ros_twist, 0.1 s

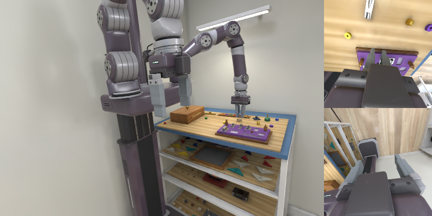R 332 -247 315, 0 0 -100, 0 -100 0, 94. L 298 446 83, 1 -7 -100, 100 -10 1, 20. Base. Camera 566 -549 405, -66 72 -23, 75 65 -11

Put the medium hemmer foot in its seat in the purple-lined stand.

right_twist: {linear: {x: -0.004, y: 0.007, z: 0.002}, angular: {x: 0.00, y: 0.00, z: 0.00}}
right_gripper: {position: 0.094}
left_twist: {linear: {x: -0.083, y: 0.202, z: -0.006}, angular: {x: 0.17, y: -0.01, z: -0.39}}
left_gripper: {position: 0.050}
cmd_vel: {linear: {x: 0.000, y: 0.000}, angular: {z: 0.00}}
